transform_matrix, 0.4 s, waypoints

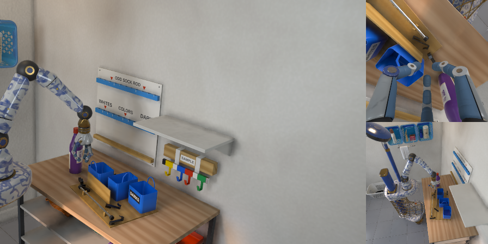R 453 -109 967, 1 1 -100, -8 100 1, 26, tips 0 -23 146, 17 10 145, -18 10 145. Base. Camera -629 -1523 1759, 77 57 -30, 62 -78 11
matrix: -0.997 -0.080 0.007 0.453 -0.079 0.997 0.012 -0.109 -0.008 0.012 -1.000 0.967; gripper: 0.026; thumb: 0.000 -0.023 0.146; index: 0.017 0.010 0.145; middle: -0.018 0.010 0.145
base: 0.000 0.000 0.000

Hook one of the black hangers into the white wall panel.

matrix: -0.855 -0.511 0.083 0.481 -0.511 0.859 0.023 -0.032 -0.083 -0.023 -0.996 0.900; thumb: 0.000 -0.022 0.146; index: 0.019 0.011 0.147; middle: -0.019 0.011 0.147
